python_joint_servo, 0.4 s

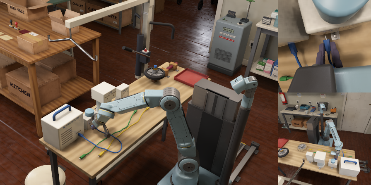R joints 57 15 0 101 -39 46 38, 308 -479 36, 0 -53 -85, -100 -1 1, 14. Torso joints 194. Base. Camera 1273 532 1174, -67 -50 -54, -62 78 6
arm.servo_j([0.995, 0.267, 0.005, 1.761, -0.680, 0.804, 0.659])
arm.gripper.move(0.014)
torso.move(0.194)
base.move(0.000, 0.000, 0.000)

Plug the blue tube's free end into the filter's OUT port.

arm.servo_j([1.010, 0.297, 0.002, 1.724, -0.668, 0.801, 0.640])
arm.gripper.move(0.000)
